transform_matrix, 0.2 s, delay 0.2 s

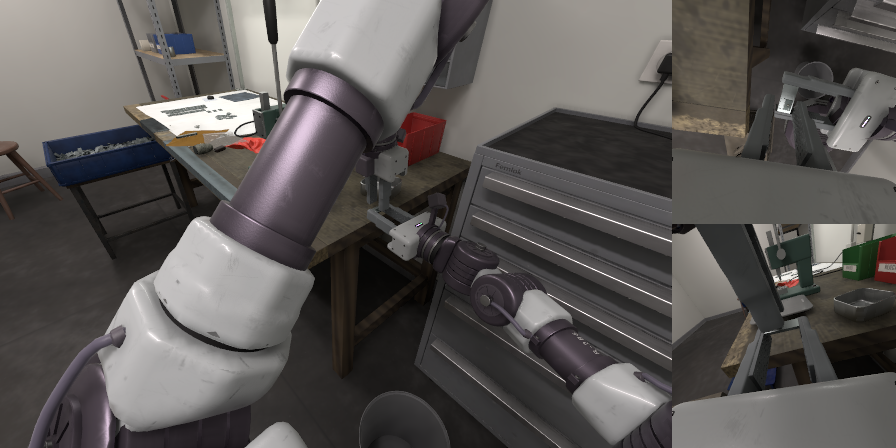R 535 416 92, 7 100 0, 100 -7 0, 36. L 529 408 108, 10 -1 -100, -7 -100 0, 25. Camera 113 68 440, 54 61 -58, 75 -66 0
right matrix: 0.003 0.997 0.071 0.535 -0.002 -0.071 0.998 0.416 1.000 -0.003 0.001 0.092; gripper: 0.036
left matrix: 0.993 -0.068 0.099 0.529 -0.067 -0.998 -0.009 0.408 0.099 0.002 -0.995 0.108; gripper: 0.025

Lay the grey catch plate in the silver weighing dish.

right matrix: 0.003 0.997 0.071 0.535 0.000 -0.071 0.998 0.416 1.000 -0.003 0.000 0.092; gripper: 0.001
left matrix: 0.846 -0.069 0.529 0.542 -0.059 -0.998 -0.035 0.405 0.530 -0.001 -0.848 0.113
